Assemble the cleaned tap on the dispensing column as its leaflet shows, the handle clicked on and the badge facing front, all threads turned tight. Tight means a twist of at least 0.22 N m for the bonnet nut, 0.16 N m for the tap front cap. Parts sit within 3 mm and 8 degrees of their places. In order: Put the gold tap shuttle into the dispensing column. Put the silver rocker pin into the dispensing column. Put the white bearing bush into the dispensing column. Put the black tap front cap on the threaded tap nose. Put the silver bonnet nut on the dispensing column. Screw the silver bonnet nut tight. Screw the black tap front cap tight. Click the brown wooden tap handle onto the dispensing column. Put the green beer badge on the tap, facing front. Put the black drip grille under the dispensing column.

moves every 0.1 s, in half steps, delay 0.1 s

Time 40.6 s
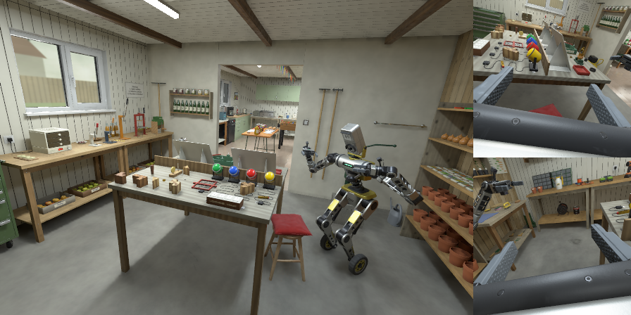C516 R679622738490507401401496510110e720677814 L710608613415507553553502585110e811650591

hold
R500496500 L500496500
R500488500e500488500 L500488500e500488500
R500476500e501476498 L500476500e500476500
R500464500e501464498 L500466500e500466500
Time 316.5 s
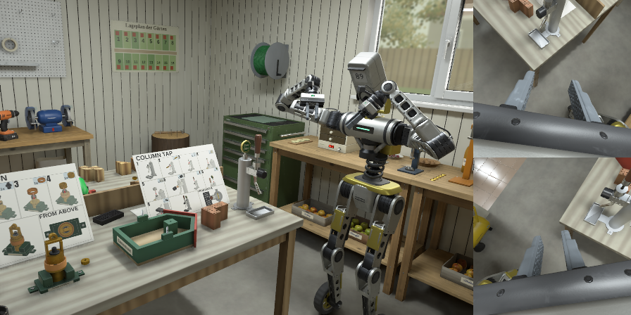C515 R590568670492574433401500512028e570560766 L619568629435575514521500598052e691573578

B499500508
B499500517
B498500526
R502500498 B498500534
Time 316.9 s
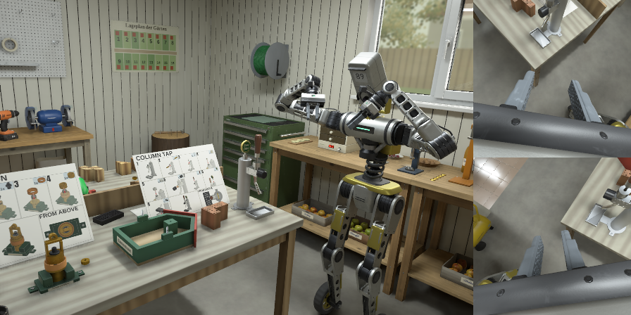C515 R591568668494574433400500509028e569560763 L621568627435575513519500598052e694573578

L502500498 B497500542
R502500500500498500500 B497500550
B496500557
R500500498 B496500563
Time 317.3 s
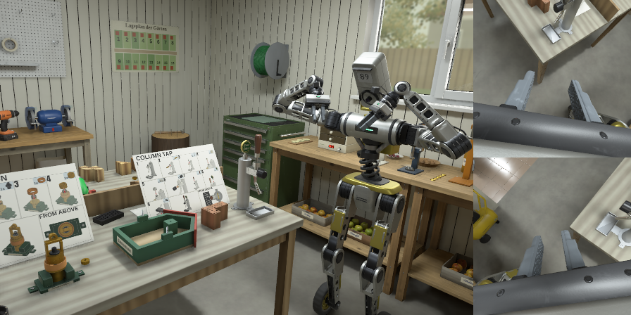C515 R598568657503574433400500496028e563560749 L632568621433575505507500600052e711573582

B495499568
B495499573
B495500577
B495500579
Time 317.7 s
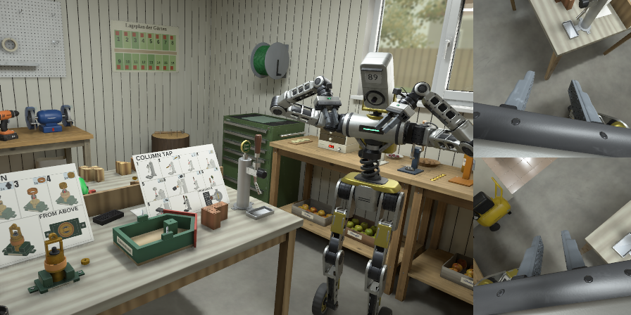C515 R610568643517574435403500475028e558560725 L652568614434574491486500599052e736573592

L502500500 B494500580
B494499581
B495499581
B495500579
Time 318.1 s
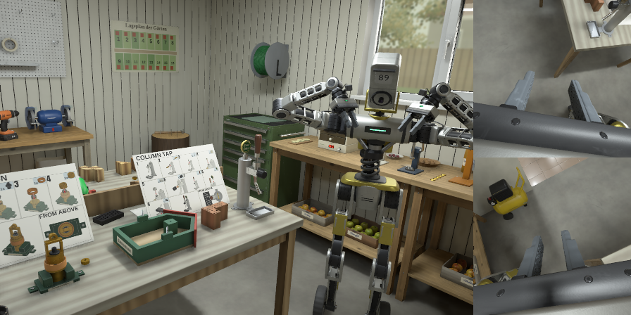C515 R629568629532574441412500452028e558560696 L677568612438574475462500593052e764573610

B495500577
B495500573
B495499569
B496500564
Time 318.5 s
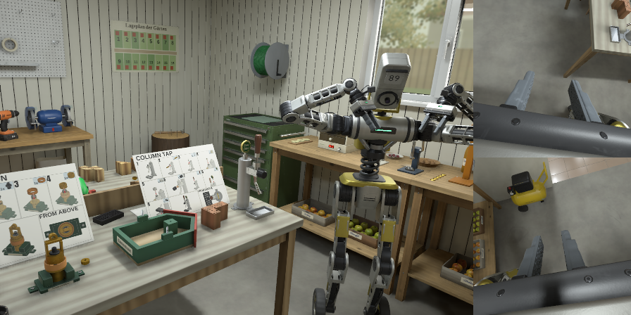C515 R650568620545574450426500433028e565560669 L700568615446574461442500581052e785573634

B496500558
B497500551
B497500544
B497500536
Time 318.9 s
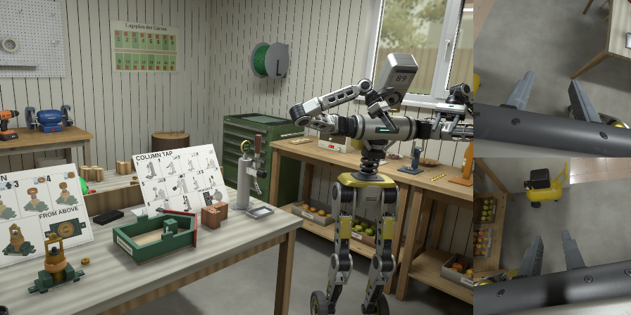C515 R667568617553574459439500421028e574560650 L717568621453574452428500569052e797573655

R498500500 L498500498 B498500528
B499500519
B500500510
R498500500 B501500502
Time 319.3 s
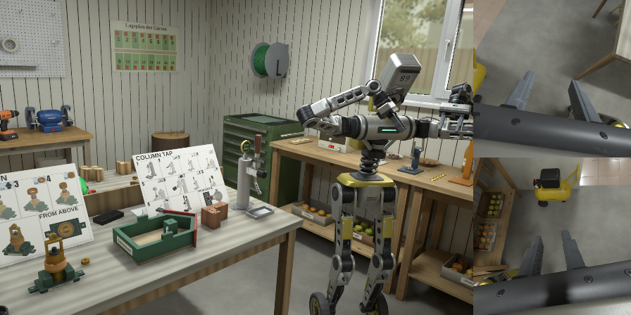C515 R675568617557574464446500416028e580560641 L725567625458574448422500563052e802573666

L498500500 B503500497
B507500495
B511500493
B515500490
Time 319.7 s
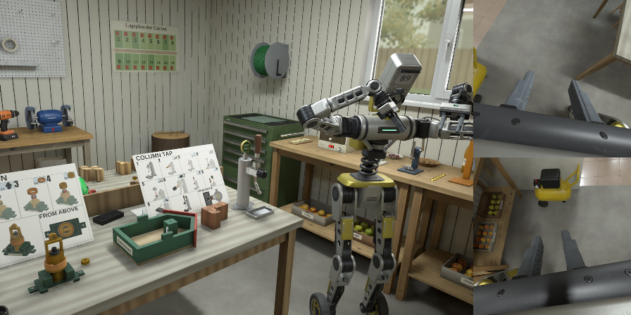C515 R675567616557574463446500416028e580560640 L724567623458574448422500563052e802573664

B519499488
B523499486
B526500483
B530500481
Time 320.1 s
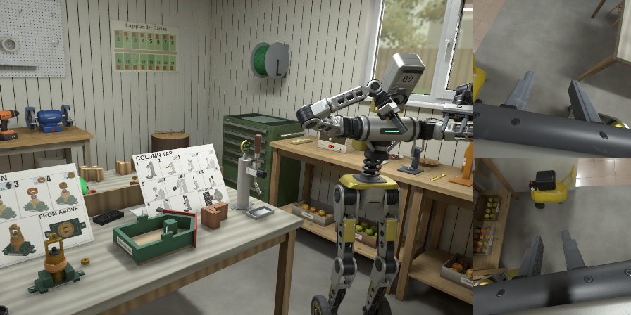C515 R672567608555574461443500418028e579560636 L722567614456574450424500566052e801573652

B533499479
B537499476
R498500498502502500500 B540499474
Re498494504 B543499472
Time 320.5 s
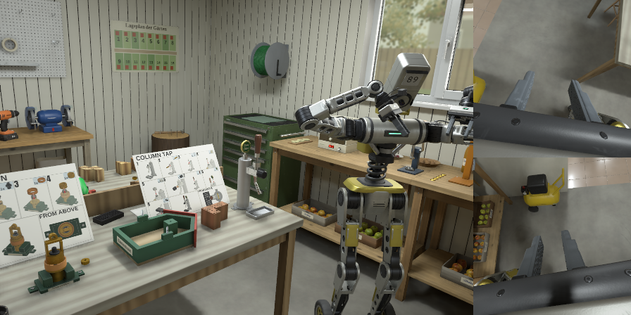C515 R668567595553574458438500422028e576560629 L718567598453574453429500570052e799573630

B546499470
R498500500 B549499468
L498500498 B552498466
B555498465
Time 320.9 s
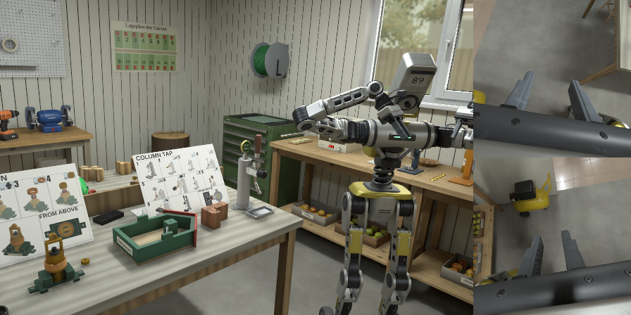C515 R659567577548574453430500428028e571560620 L710567575449574457436500577052e793573600

B558498463
B560498461
B562498460
B564498459
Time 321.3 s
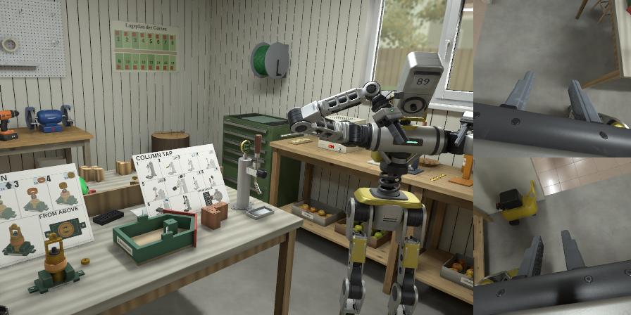C515 R647567556543574448423500437028e564560608 L696567548444574463445500583052e782573564

B566497457
B568497456
B570497455
B571497454
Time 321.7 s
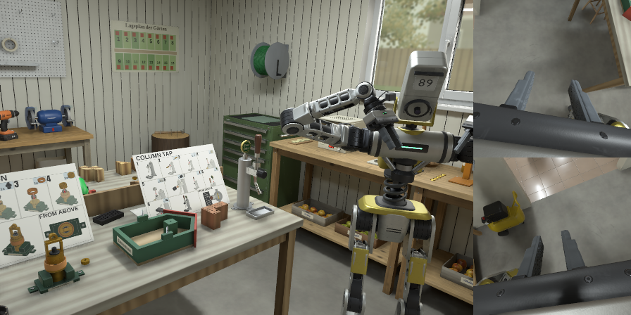C515 R629567533536574443415500447028e554560596 L678567519440574471456500590052e765573523

B572497453
B573497452
B574497452
B575496452
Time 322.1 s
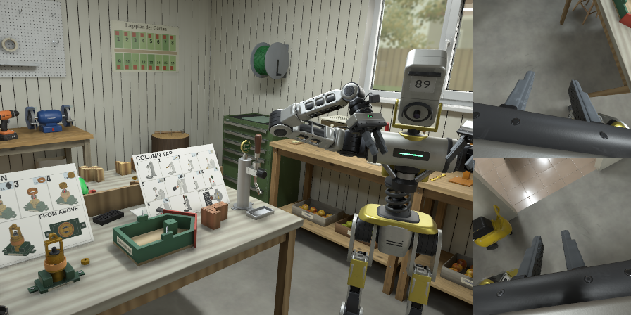C515 R607567511527574439408500460028e542560585 L653567490436575480469500595052e740573482

B575496452
B575497451
B575497451
B576497451
